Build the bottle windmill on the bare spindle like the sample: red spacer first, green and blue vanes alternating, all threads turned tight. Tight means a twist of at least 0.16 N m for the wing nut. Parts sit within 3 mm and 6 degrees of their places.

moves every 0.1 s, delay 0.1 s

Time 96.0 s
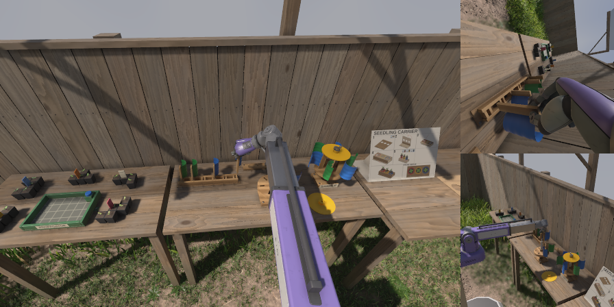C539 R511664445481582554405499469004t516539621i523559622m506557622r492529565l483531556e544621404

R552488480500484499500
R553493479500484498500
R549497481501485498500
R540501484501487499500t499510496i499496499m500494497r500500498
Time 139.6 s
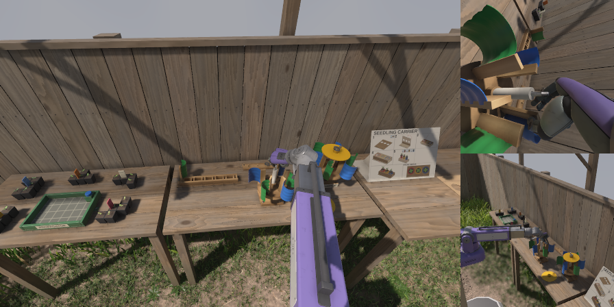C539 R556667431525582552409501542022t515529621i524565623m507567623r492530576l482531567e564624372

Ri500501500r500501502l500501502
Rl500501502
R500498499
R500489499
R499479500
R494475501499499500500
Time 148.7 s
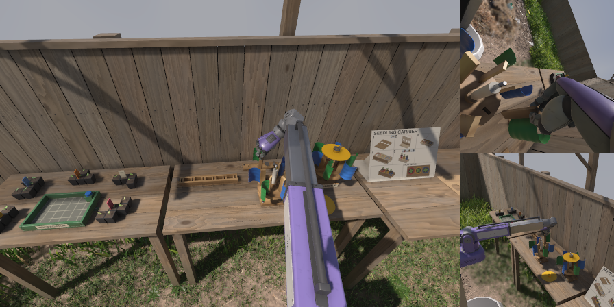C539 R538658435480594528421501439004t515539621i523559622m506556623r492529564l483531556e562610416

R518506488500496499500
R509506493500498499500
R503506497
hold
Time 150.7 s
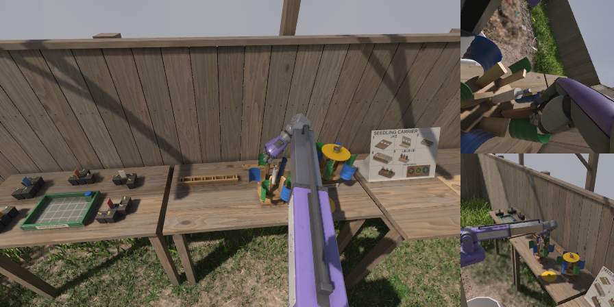C539 R544661431478594526425501434004t515539621i523559622m506557623r492529564l483531556e569614414

R500504499
R500504499
R501504499
R501504499
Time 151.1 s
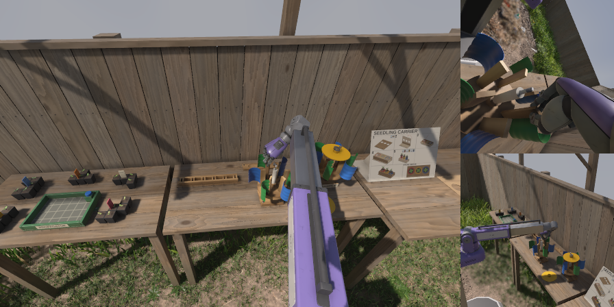C539 R544664431477594525425500434004t515539621i523559622m506557623r492529564l483531556e569616415

R501505499
R500505499
R500505499
R500505499
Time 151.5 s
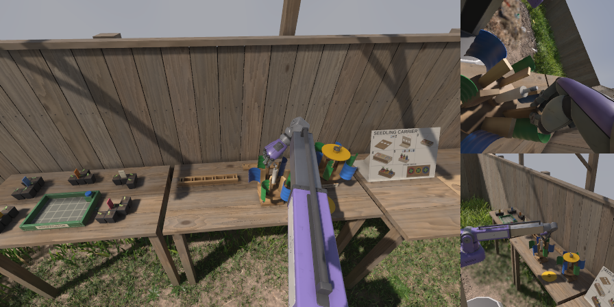C539 R544666431477594525425500434004t515539621i523559622m506557623r492529564l483531556e569618415

R500505499
R500504499
R500503499
hold
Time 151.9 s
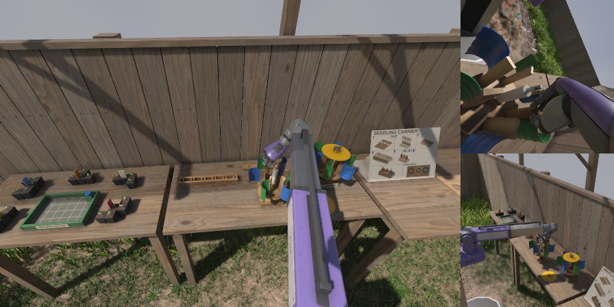C539 R544668431477594525425500434004t514539621i523559622m506557623r492529564l483531556e569620415

R500499499
hold
R501499499t500510496
hold
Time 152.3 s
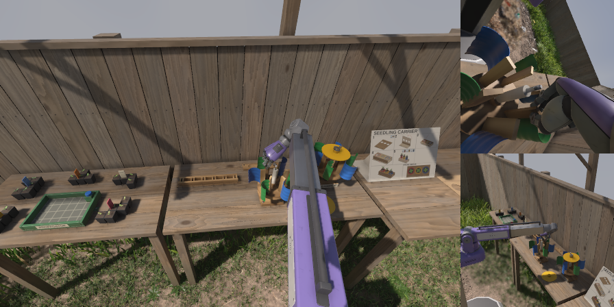C539 R544668431477594525425500434004t514539621i523559622m506557623r492529564l483531556e569620415

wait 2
Rt499508497i500497499m500493497r500500499
Rt500503499i500499500m500498499
Rt500499500i500501500m500501500r500500499l500500499
Rr499500500l499500500
Rt500499500i500501500m500501500r499500500l500500501
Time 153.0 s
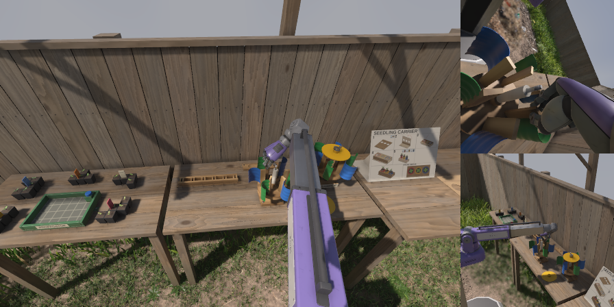C539 R544668431477594525425500434006t515538622i524560622m506558623r492529564l482531556e569620415

Rt500499500i500501500m500501500r500501500l500500501
Rt500497500i500504500m500503500r501500500
Rt500492500i500507500m500508500r500500503l501500502
Ri500508500r500500503l501500508
Ri500505500r499502510l500500506
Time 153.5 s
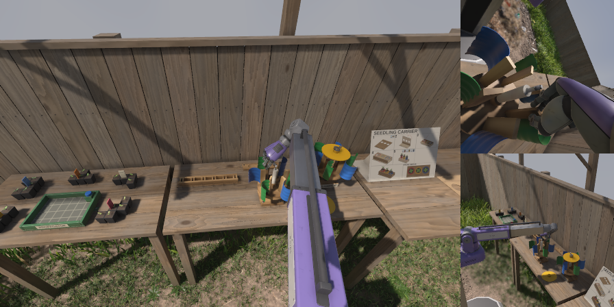C539 R544668431477594525425500434013t514534622i523563623m506561623r492529565l482531557e569620415

Rl500501509
Ri500499499r500501506
R500497499r500501505l500502507
R500490499i500498500r500501503l500501502
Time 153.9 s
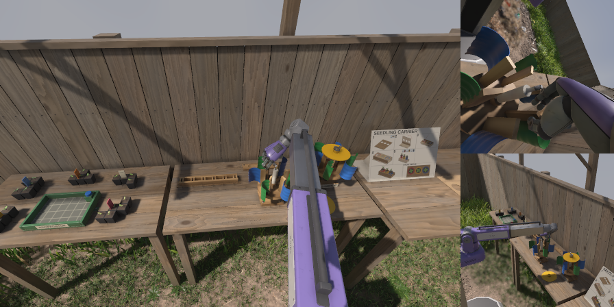C539 R544668431477594525425500434023t514529622i523568623m506566623r491531575l482531566e569620415

R500483499l500501502
R497481501l500501502
R492484502
R484489503
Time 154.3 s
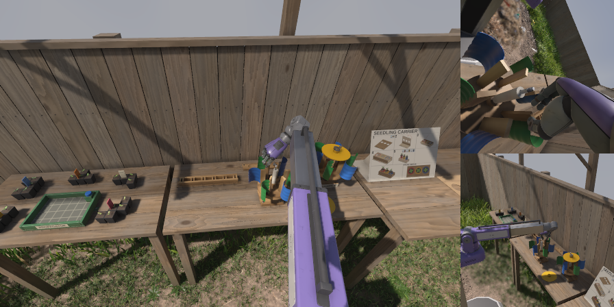C539 R544663431477594525425500434022t514529622i523566623m506566623r491532578l482532569e569616415

R479495501l500500501
R479502498
R484505496
R491504496
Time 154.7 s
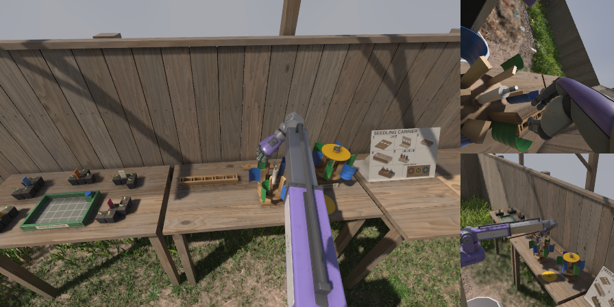C539 R537661432477594525425500434022t514529622i523566623m506566623r491532578l482532570e562614416

R497501498
hold
hold
Rt500499500i500502500m500499499
Rt500491502i499511501m499492496
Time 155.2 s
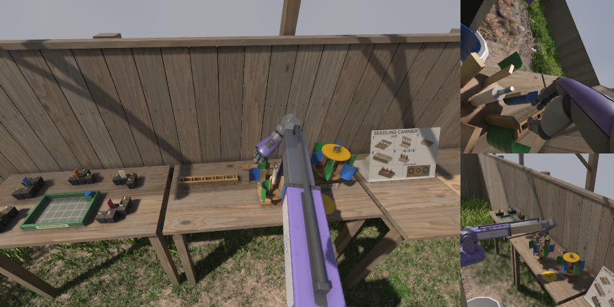C539 R534662431477594525425500434022t514529622i523566623m506566623r491532578l482532570e560615415

Rt500477503i497525499m499482486
Rt501469501i496532496m499477475
Rt501470499i494527495m501479471
Rt501480498i495516496m501488481
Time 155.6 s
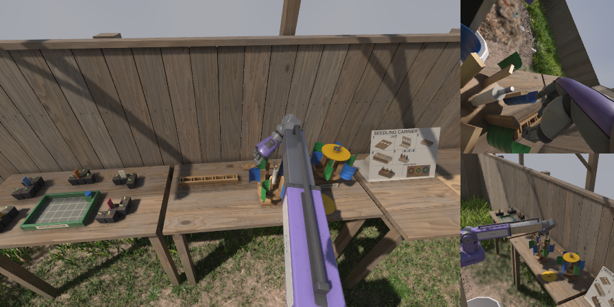C539 R534662431477594525425500434050t515505624i520593622m505546605r491532578l482532570e560615415

Rt500490498i496506498m501494490
Rm500497494
hold
R504496496502501501500t500503500i500497501
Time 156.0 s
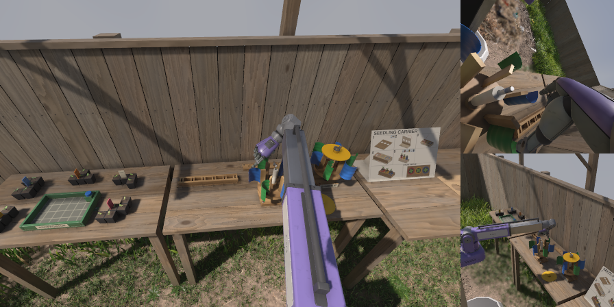C539 R534662431477594525425500434064t515491622i516603619m506537589r491532578l482532570e560615415

R511489492505504502500t500506500i500494502
R522481485508507503500t500509500i500491503
R532475479511511504500t500511500i500490503
R540474474512513505500t500511500i500490502
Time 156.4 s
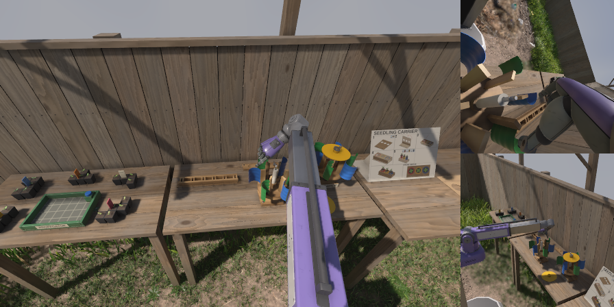C539 R540657428477591534421502439054t515498622i516596621m506536587r491532578l482532570e565612408

R544478472513515505500t500511500i500489502
R547485471512516505500t499510500i499489501
R548492470511516504500t499508500i499491501
R549502471510517504500t500506500i499496500
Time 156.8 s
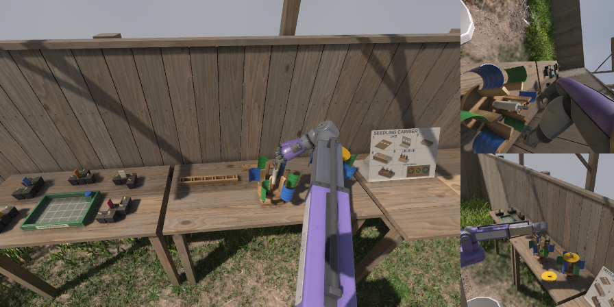C539 R560649416481581555408505460033t515511622i515582623m506536587r491532578l482532570e585608379

R549511472509517504500t501505500i500495500
R547520473508518504500t500505500i500498500
R545527475508518503500t500499500
R541534479507518502500t500500499i500499500
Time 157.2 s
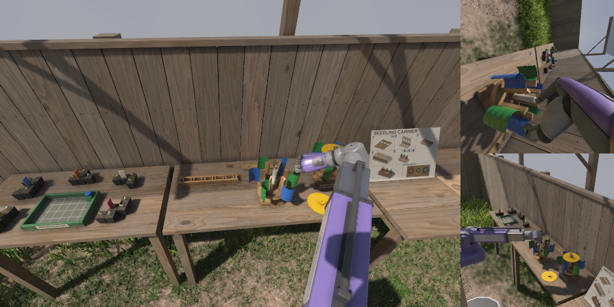C539 R577654407490574567402503481025t515517622i515578623m506536587r491532578l482532570e595614363

R537540482506519502500t500501500
R533543484505519501500t500502499i500499500m500500499l501500500
R530546487505519501500t501507499i501494500m501499497r500499497l501499498
R528549490504520500500t500501500i500501500m501500500r500499500l501500500
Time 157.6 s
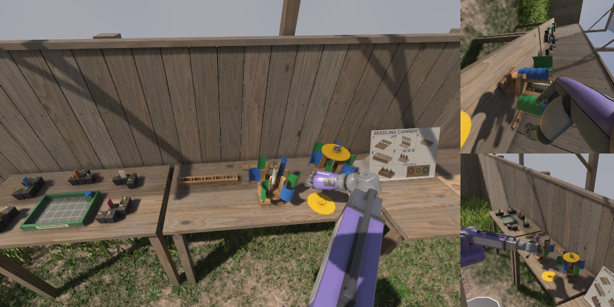C539 R594673400508567574401500511023t515518622i515577623m506536586r491532578l482532570e603634343

R526551493504520500500t500503500i500498500l500500501
R523552497504520499500t499498501i499502500m500501501r500500501
R522552500503520498500
R518548504502518498500t500498500
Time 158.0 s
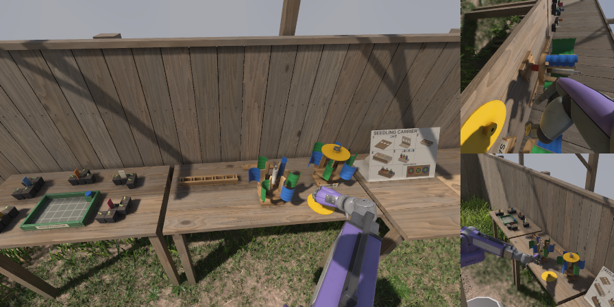C539 R604691399526563573406499534022t515519622i515576623m507536587r491531578l482532570e603648337

R515541508502515498500
R511530510501511498500
R507519510501507499500
R505511509500504499500
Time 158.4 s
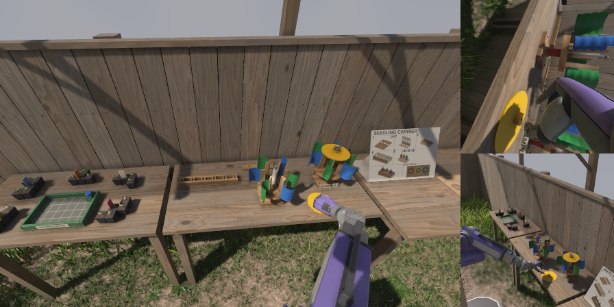C539 R611706401541560568414500551024t515518622i515577623m507536587r491531579l482532570e601663336

R504506507500502500500
R502503504
hold
hold
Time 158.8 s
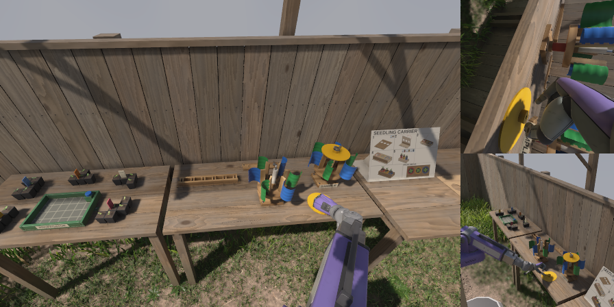C539 R612709404543560567416500554024t515518622i515577623m507536587r491531579l482532570e601666339

hold
hold
R500500500
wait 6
R499499501
hold
R500500500
hold
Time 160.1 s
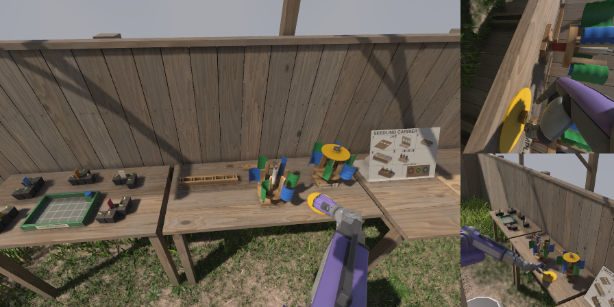C539 R612709404543560567416500554024t515518622i515577623m507536587r491531579l482532570e601666339

hold
hold
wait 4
R504506507
R509512515
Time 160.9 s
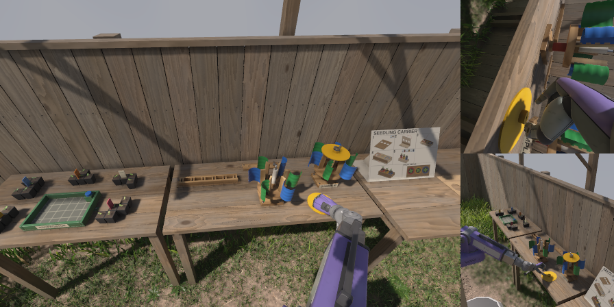C539 R612709404543560567416500554024t515518622i515577623m507536587r491531579l482532570e601666339

R510514517
R508510513
R505507508
R503504505
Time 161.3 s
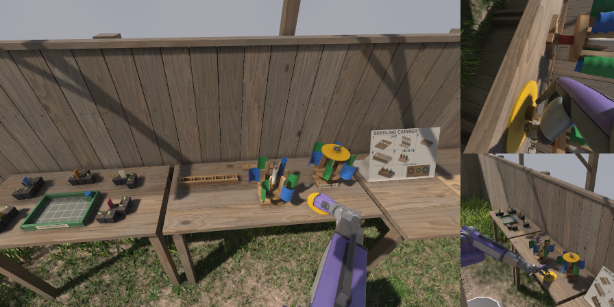C539 R616714410543560567416500554024t515518622i515577623m507536587r491531579l482532570e605671345

R501502502
hold
R500499500
R500499500
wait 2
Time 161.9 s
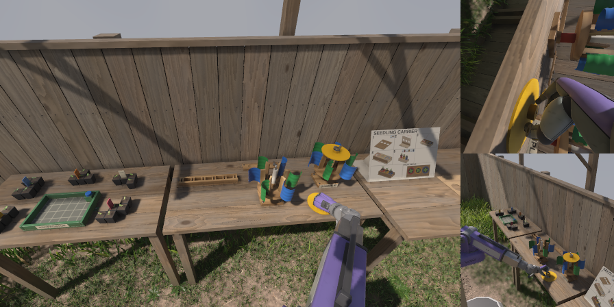C539 R617715411543560567416500554024t515518622i515578623m507536587r491531579l482532570e606672346

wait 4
Rt500501500i500505500
Rt500504500i500502500
Rt500508500i500498500
Rt500510500i500493500
Rt500511500
Rt500510500i500495500
Rt500502500i500494500
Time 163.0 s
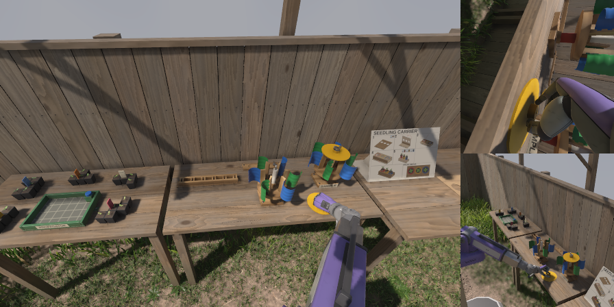C539 R617715411543560567416500554011t515529622i515574623m507536587r491531579l482532570e606672346

Ri501491499
Rt501502499i501491499r500500499l501500500
Rt501511496i501488498m500498496r500499496l501500497
Rt502519493i502486497l502499496
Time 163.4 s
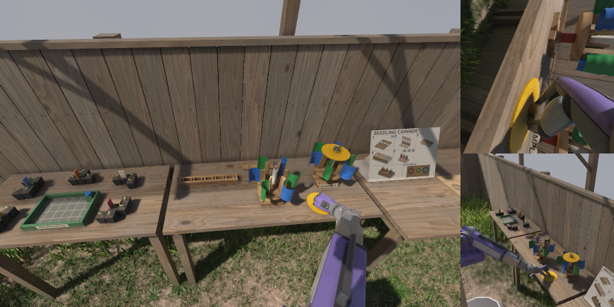C539 R617715411543560567416500554010t515528622i515569623m507536587r492531578l482532570e606672346

Rt502518494m500498496r500499496
Ri502485497m500498496r500499496l502499496
Rt501515495m500498496r500499496l501499496
Rt501514495m500499496r500499496
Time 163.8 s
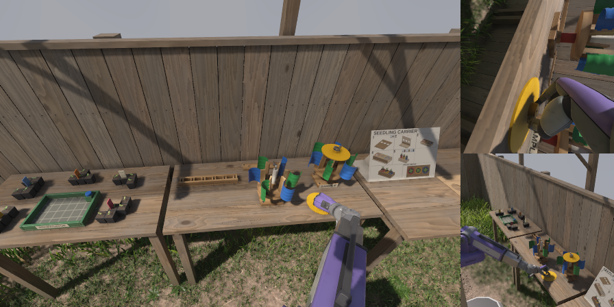C539 R617715411543560567416500554006t516531621i515569623m507534582r492530575l483531566e606672346

Rm500499496r500499496l501499496
R500496499m500499496r500499496
R500486498500498500500m500499496r500499496l501500497
R499474495500495500500m500499496r500499496
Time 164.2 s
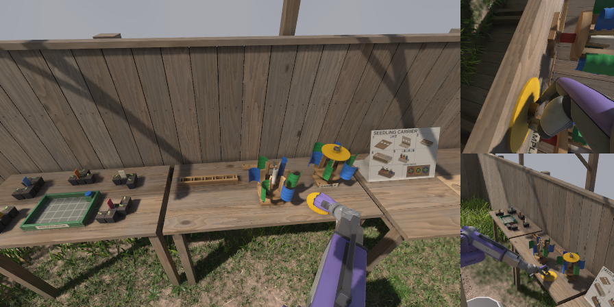C539 R617713411542560568415500553005t516531621i515569623m507532576r492528569l484530560e606670346

R497461488500491500500m500499496r500499496l500501499
R493453481500487500500
R490450477500485500500m500500497r500500497l500501499
R486450476500485500500
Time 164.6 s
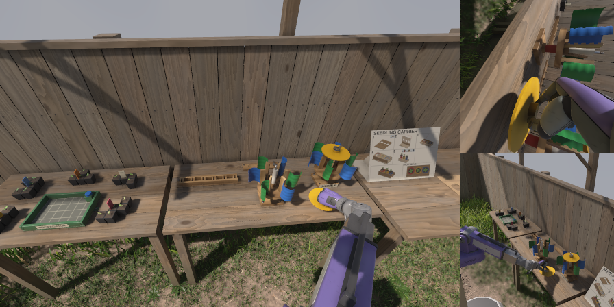C539 R614698406533560573409500541005t516531621i515569623m507532573r492528567l483530558e608660343

R482451477500486500500
R478452479500487500500
R474453483500488500500t500514495m500500499r500501498l500500499
R470454487501488501500
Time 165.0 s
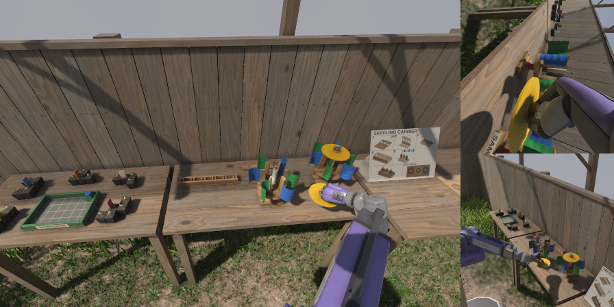C539 R606679397519560577403501523005t516531621i515569623m507532571r492528566l483531557e608643336

R466456492501489501500
R463458498500490500500
R460461504500491500500
R458464510500491501500
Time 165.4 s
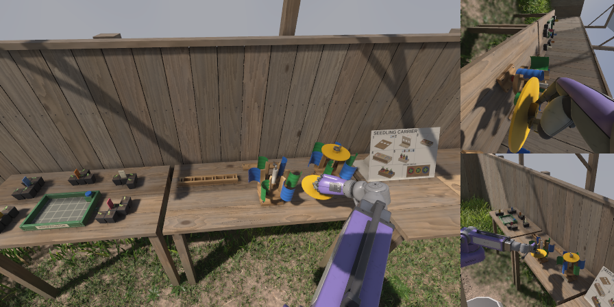C539 R592662395508560579400501509005t515531621i515570623m507532570r492529564l483531556e601629335

R456468515501492501500
R455472521501493500500
R455478525500494500500
R456483529500494501500
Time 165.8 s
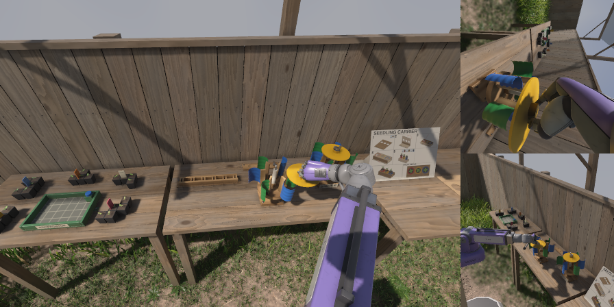C539 R574649402500560580400501499005t515531621i515570623m507532570r492529564l483531556e590618342

R456489533501495501500
R460494533501496501500
R466501530
R476507523501498500500
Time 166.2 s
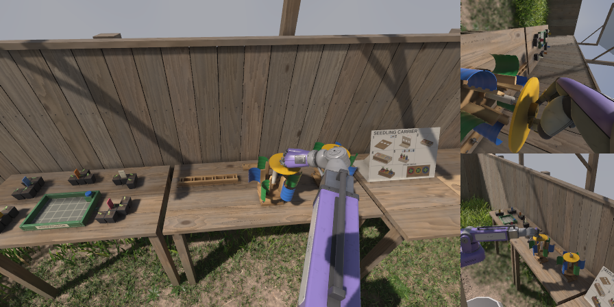C539 R557646415494561579400500493005t515531621i515570623m507532570r492529564l483531556e579614355

R486511514
R494512507
R498510502
R500507500
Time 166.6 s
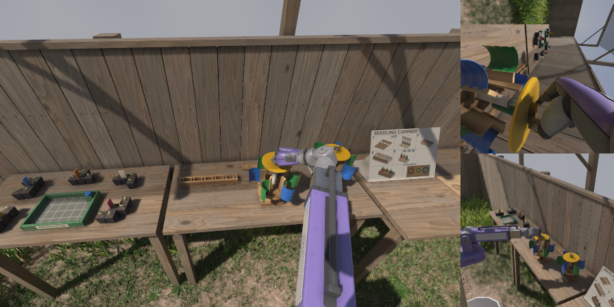C539 R552650420493560580400500491005t515531621i515570623m507532570r492529564l483531556e574617361

hold
hold
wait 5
R500500499
R500501499499500501500
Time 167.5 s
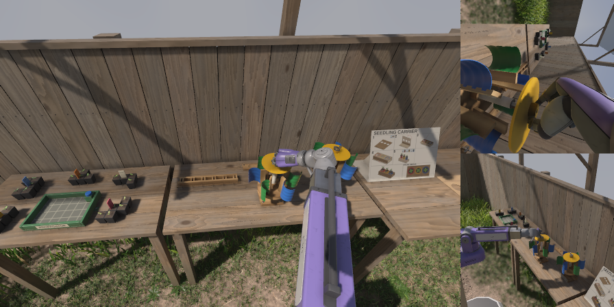C539 R552651420493560580400500492005t515531621i515570623m507532570r492529564l483531556e574619361

R501502499
R501503499499500501500
R500505499
R500506499
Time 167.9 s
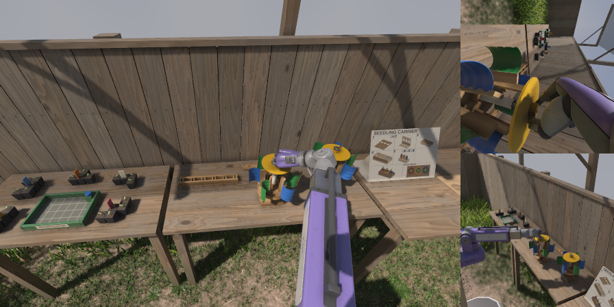C539 R552652420493561579400499492005t515531621i515570623m507532570r492529564l483531556e574620362

R500506499
R500505499
R500504499
R500505499
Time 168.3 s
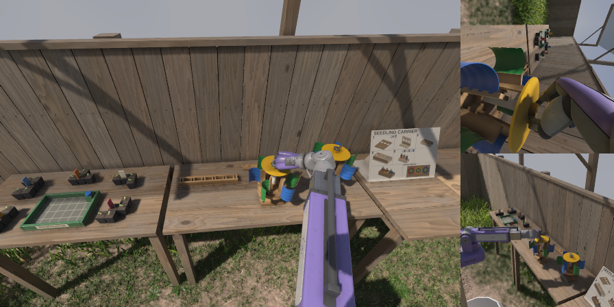C539 R552655420493561579400499492005t515531621i515570623m507532570r492529564l483531556e574622362

R500505499
R500505499
R500505499
R500505499
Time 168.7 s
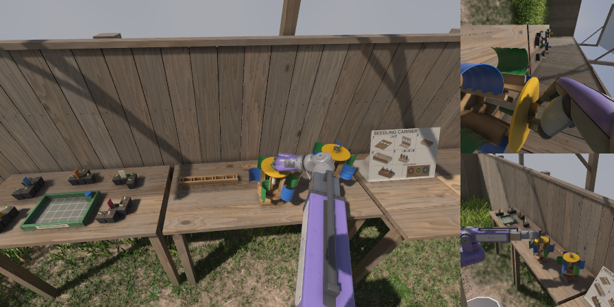C539 R552658420493561579400499492005t515531621i515570623m507532570r492529564l483531556e574624361

R501505499
R501505500
R500506500
R500506499
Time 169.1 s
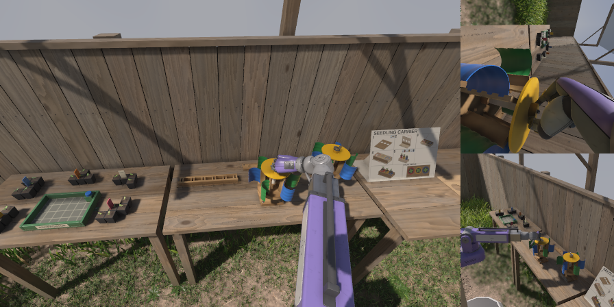C539 R552660420493561579400499492005t515531621i515570623m507532570r492529564l483531556e574626362

R500505499
hold
R500499500t502513496i502483497r499500498
hold
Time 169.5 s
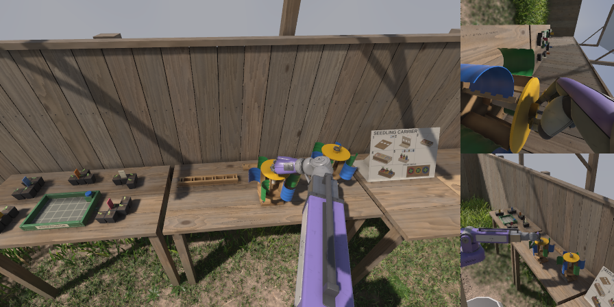C539 R555658421493561579400499492005t514531621i515570623m507532570r492529564l483531556e577624362

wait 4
Rt501508498i501490499r500500499
Rt500501500i500498500r500500499
Rt500499500i500501500r499500500
Rr499500500
Rt500500499i500501500r499500500
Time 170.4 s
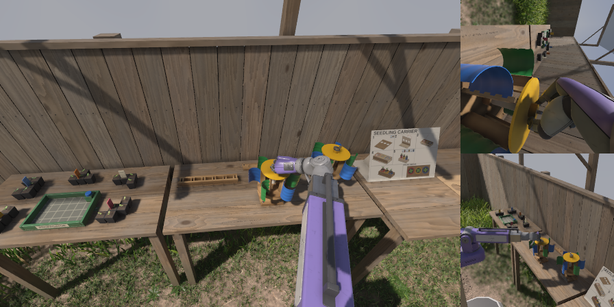C539 R552661420493561579400499491007t514529622i515571623m507532570r492528564l483531556e574627362

Rt500499500i500501500r500500499
Rt500496500i500504500
Rt500491500i500508499m500500505r500501504l500501504
Ri500505500m500502511r500501506l500500505
Ri500501500m500502508l500501510
Rm500501505r500502509l500501510
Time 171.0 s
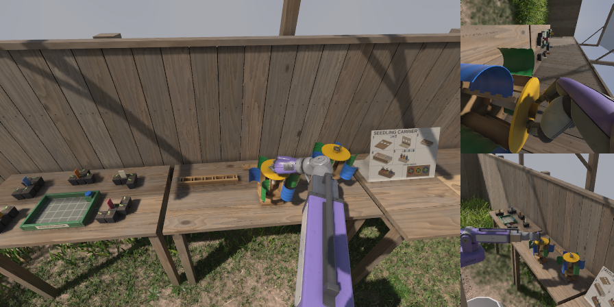C539 R552661420493561579400499492018t514522621i515577623m507532575r492529567l482531559e574627362

Rt501499501m499501503
Rm499501503r500502506l500501505
Rm500501503l500501503
Rm500501503
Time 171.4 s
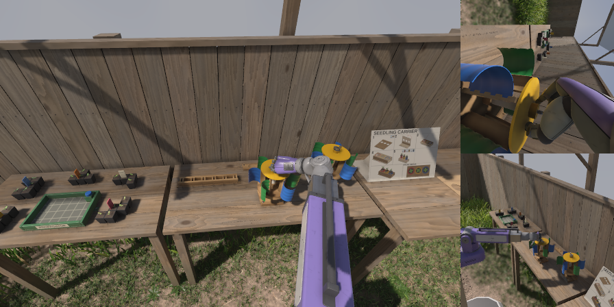C539 R552661420493561579400499492021t515519622i515576623m506534581r492531577l482532569e574627362

Rm500501503l500500502
Rm500501503
Rm500501503
Rm500501502
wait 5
R501497496
R501492489
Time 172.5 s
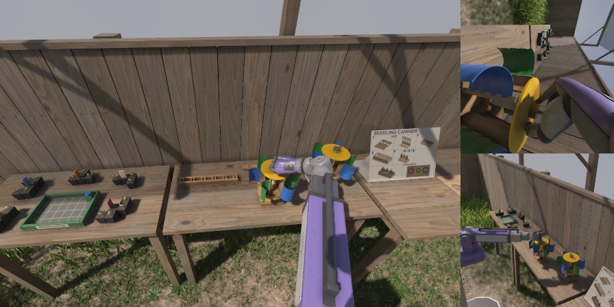C539 R552661420493561579400499491022t515519622i515576623m507536586r492532578l482532571e574627362

R502487484
R502484483
R502481486
R501474493
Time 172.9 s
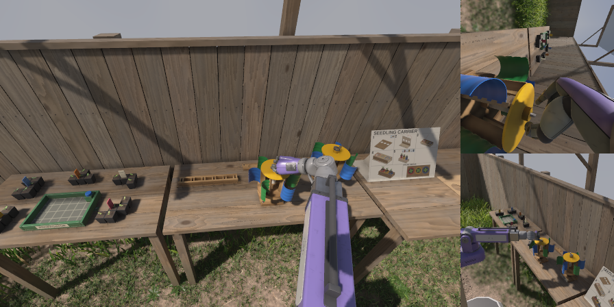C539 R552656414493561579400499492022t515519622i515576623m507536586r492532578l482532571e574624357

R500468498
R500464500
R500466499
R500472499
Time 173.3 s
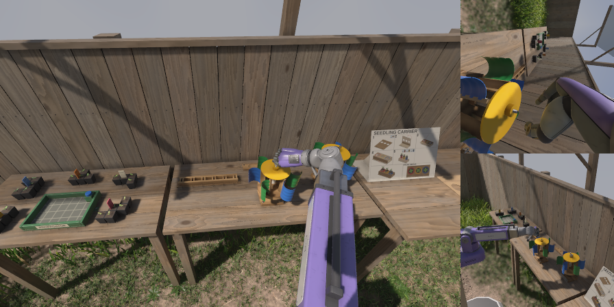C539 R552644413493561579400499492022t515519622i515576623m507536586r492532578l482532571e574614355

R500481500
R500491500
hold
hold
